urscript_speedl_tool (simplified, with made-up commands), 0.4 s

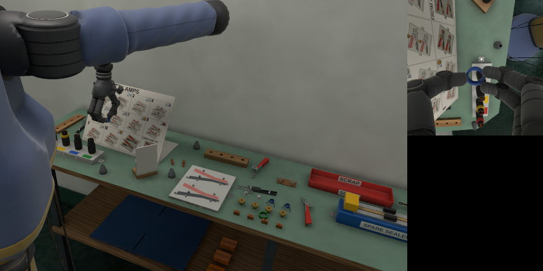R -370 670 1273, -2 100 -7, -42 -7 -90, 23, tips 0 -25 159, 15 21 160, -15 20 160. Base. Camera 863, 3 49 87, 100 -6 0

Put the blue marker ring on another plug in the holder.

speedl(in_tool([-0.243, 0.062, 0.049, -0.01, 0.00, -0.09]), a=5)
rq_move(242)
set_thumb([0.000, 0.000, 0.000])
set_index([0.000, -0.001, -0.003])
set_middle([0.000, 0.000, 0.000])
set_base([0.000, 0.000, 0.000])
